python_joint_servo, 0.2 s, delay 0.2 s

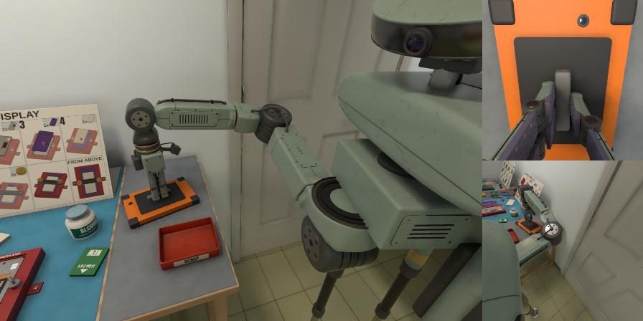R joints 81 106 -80 97 108 -98 -13, 662 -251 45, 0 0 -100, 52 -85 0, 15. Torso joints 527. Base. Camera 428 306 495, -3 -85 -52, -100 2 1
arm.servo_j([1.407, 1.856, -1.391, 1.689, 1.876, -1.713, -0.220])
arm.gripper.move(0.015)
torso.move(0.527)
base.move(0.000, 0.000, 0.000)

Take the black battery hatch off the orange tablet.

arm.servo_j([1.404, 1.866, -1.375, 1.675, 1.887, -1.731, -0.224])
arm.gripper.move(0.007)
